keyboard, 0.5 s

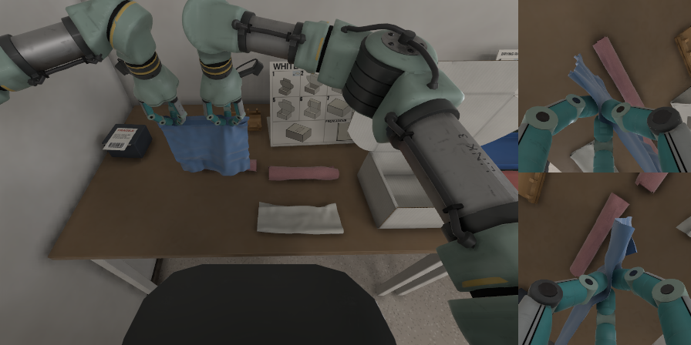R -80 356 477, 0 97 26, -1 26 -97, 5, tips 0 -6 145, 10 8 147, -11 8 148. L -218 355 477, 0 96 26, 1 -26 96, 5, tips 0 5 145, 10 -8 147, -10 -7 147. Base. Head 0 50. Camera 624, 0 77 64, 100 0 0

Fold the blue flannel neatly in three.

R> x5 L> x5
